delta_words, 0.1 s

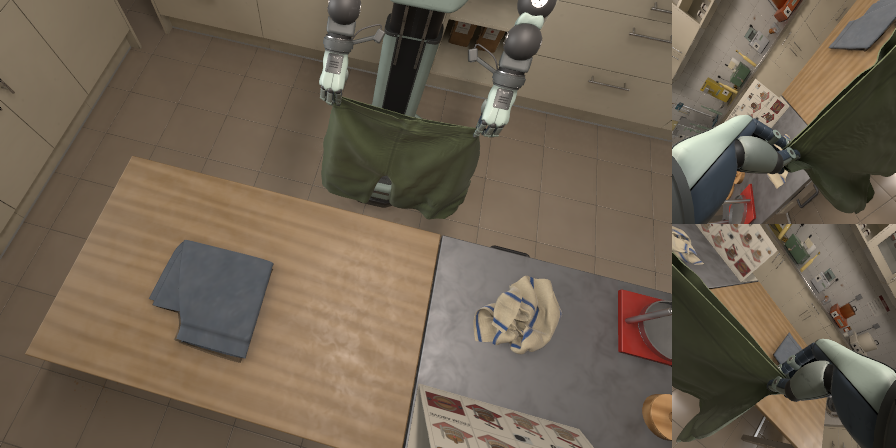R 24 776 637, 0 100 1, -24 1 -97, 0, tips 13 32 105, 18 43 106, 3 41 106, -11 38 102. L 357 775 554, 0 100 0, 24 0 97, 0, tips 18 -38 104, 19 -46 107, 4 -32 101, -10 -38 102. Base. Camera 1142, 3 93 38, 100 -3 0

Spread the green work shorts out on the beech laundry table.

R left 4 up 69 near 25 tipaway 0t507544469i496473484m503484489r500500500 L left 7 up 69 near 24 tipaway 0t502462471i495532482m501505496r500499500
